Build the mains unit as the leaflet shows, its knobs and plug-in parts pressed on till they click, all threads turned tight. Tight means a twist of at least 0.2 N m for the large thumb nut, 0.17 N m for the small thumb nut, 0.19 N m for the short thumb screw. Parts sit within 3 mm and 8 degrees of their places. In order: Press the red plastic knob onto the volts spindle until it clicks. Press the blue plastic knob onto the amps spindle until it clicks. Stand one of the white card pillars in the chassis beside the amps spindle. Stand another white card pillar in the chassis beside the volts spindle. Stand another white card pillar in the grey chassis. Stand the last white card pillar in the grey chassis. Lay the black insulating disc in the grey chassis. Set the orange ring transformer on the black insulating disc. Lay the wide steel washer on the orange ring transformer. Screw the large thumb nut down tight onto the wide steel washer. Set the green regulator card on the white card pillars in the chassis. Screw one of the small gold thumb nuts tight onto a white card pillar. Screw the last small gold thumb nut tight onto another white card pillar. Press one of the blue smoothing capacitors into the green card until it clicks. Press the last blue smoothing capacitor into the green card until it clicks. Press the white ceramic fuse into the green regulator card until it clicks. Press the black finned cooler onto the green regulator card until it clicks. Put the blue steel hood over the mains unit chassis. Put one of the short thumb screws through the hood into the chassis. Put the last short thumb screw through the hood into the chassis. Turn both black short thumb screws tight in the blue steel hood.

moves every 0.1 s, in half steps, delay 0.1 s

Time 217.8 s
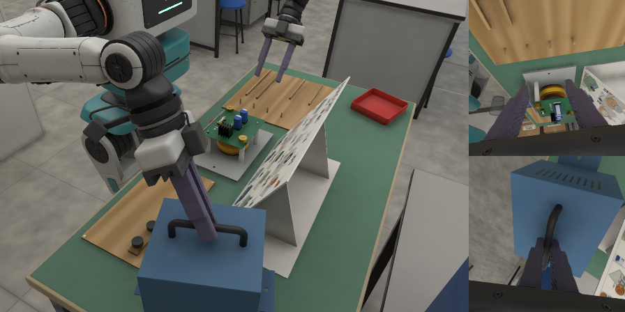C541 R494614337538588473508526596011e403570382 L534644508469577443588500452060e527587617

R422442567501458498500
R435446583500458500500
R454452600500458500500
R474460610500460500500
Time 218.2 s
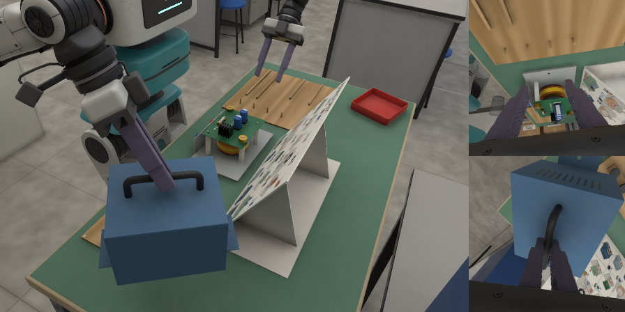C541 R478603352545588486479525594011e386576385 L534644508469577443588500452060e527587617

R495470617498464499500
R514480618498468499500
R527488617501470498500e509484499
R536492617503474499500e519472497
